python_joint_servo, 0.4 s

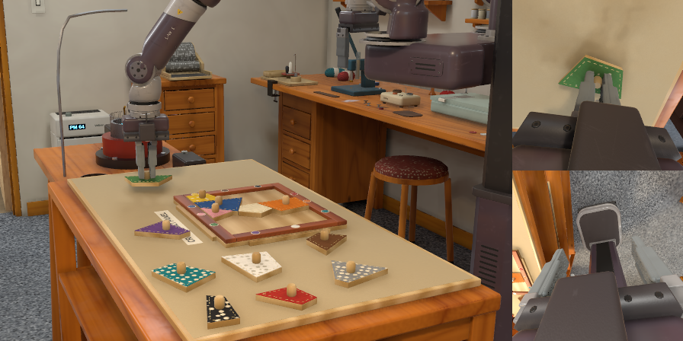R joints -29 18 17 116 0 29 29, 349 -26 1103, 0 0 -100, 0 -100 0, 94. L joints 43 74 10 59 0 37 112, 436 535 894, 0 1 -100, 43 90 1, 13. Torso joints 863. Base. Camera -833 1272 1281, 75 -61 -26, -63 -77 0
right.servo_j([-0.510, 0.315, 0.296, 2.029, 0.000, 0.502, 0.510])
right.gripper.move(0.094)
left.servo_j([0.742, 1.290, 0.171, 1.027, -0.005, 0.642, 1.962])
left.gripper.move(0.013)
torso.move(0.863)
base.move(0.000, 0.000, 0.000)

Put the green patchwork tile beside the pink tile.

left.servo_j([0.819, 1.065, 0.270, 1.267, 0.002, 0.533, 1.546])
left.gripper.move(0.000)
